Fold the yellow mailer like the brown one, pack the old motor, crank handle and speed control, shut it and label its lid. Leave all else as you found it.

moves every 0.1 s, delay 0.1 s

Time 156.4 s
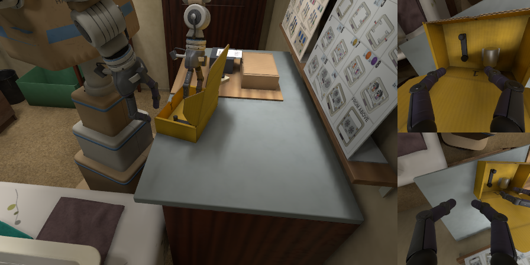C542 R469589366523595520534473590029t500477646i500523647e407511329 L495607414494595471538529588075t500548646i500456647e500522486

L506486551506509498500e509482532
L505487551506510498500e506485530
L506487551506510498500e505484533
L509488551506509498500
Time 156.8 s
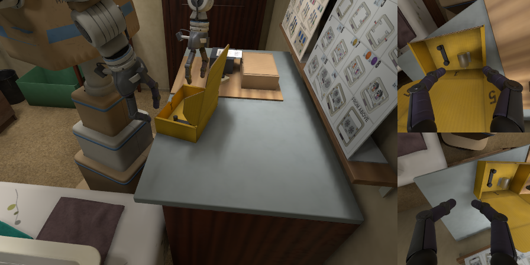C542 R470589366523595520534473590029t500477646i500523647e407511328 L497601435494597478551521583073t500545646i500456647e504513501

L512489550507509498500
L518493547507509497500
L526496544506510497500
L530498541506510498500
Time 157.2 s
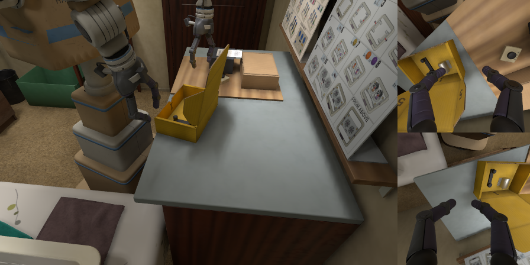C542 R469589366523595520534473590029t500477646i500523647e407511328 L503597456496599488562512577073t500545646i500456647e505508515

L532500540506509498500e498495515
L532502539506509497500
L528507536506509497500
L519524525504506497500
